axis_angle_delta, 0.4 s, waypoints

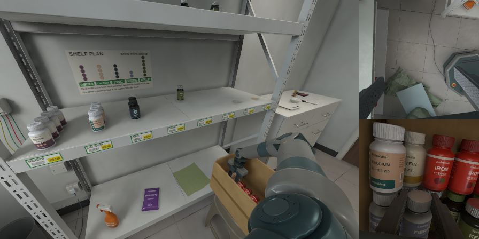R 360 -737 276, 3 14 -99, -97 26 0, 42. L 503 549 1105, 0 0 -100, 0 -100 0, 128. Base. Head -40 28. Camera 123 -60 1107, 68 -57 -46, -64 -77 0

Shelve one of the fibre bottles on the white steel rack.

right position: -0.3 -0.8 4.0; rotation: 0.51 -0.85 -0.10 0.1; gripper: 3.2
left position: 0.0 0.0 0.0; rotation: -0.65 -0.76 0.03 0.1
base: 0.0 0.0 0.0
